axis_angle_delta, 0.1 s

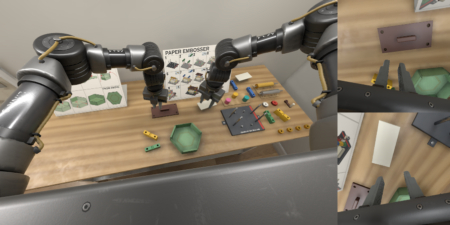R 513 -261 119, -2 -1 -100, -74 -67 2, 44. L 529 0 117, -2 0 -100, -31 -95 1, 20. Base. Camera 148 -5 680, 51 -7 -86, -14 -99 1

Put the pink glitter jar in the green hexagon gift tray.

right position: -1.3 -0.4 0.4; rotation: 0.38 -0.92 -0.01 0.9
left position: -1.1 -0.4 0.5; rotation: 0.25 -0.96 -0.14 0.9
base: -0.1 0.0 -0.1
